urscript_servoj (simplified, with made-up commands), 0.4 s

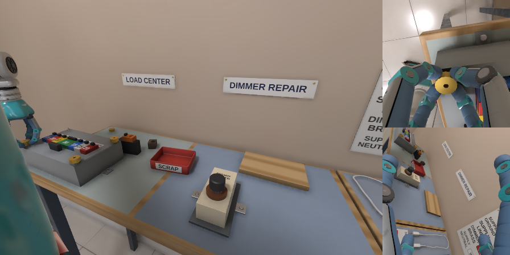R joints 19 54 -3 107 136 -70 25, 403 -235 1166, 3 100 -7, 100 -3 4, 126, tips 0 -73 123, 72 0 123, 0 72 123, -72 0 123. L joints 10 121 -90 91 -18 32 -11, 66 733 926, 0 -1 -100, 49 87 -1, 18, tips 0 15 123, 16 0 123, 0 -16 122, -16 0 123. Torso joints 519. Base. Head 48 22. Camera 139 70 1151, 62 69 -37, 74 -67 0
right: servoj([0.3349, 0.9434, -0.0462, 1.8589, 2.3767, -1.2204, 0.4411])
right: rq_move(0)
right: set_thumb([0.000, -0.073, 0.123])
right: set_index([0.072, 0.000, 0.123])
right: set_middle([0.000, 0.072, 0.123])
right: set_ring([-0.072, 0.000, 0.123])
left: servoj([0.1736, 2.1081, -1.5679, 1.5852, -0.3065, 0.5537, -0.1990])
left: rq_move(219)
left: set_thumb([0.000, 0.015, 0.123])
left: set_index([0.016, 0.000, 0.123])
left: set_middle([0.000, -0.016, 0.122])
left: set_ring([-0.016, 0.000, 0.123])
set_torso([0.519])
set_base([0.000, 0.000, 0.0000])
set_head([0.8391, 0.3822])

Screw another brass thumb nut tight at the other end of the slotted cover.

right: servoj([0.3329, 0.9440, -0.0445, 1.8606, 2.3774, -1.2203, 0.4408])
left: servoj([0.3198, 2.1140, -1.6870, 1.5911, -0.3839, 0.5574, -1.0963])
left: rq_move(248)
left: set_thumb([0.000, 0.006, 0.118])
left: set_index([0.002, 0.000, 0.116])
left: set_middle([0.000, -0.003, 0.115])
left: set_ring([-0.001, 0.000, 0.115])
set_base([0.000, 0.000, 0.0005])
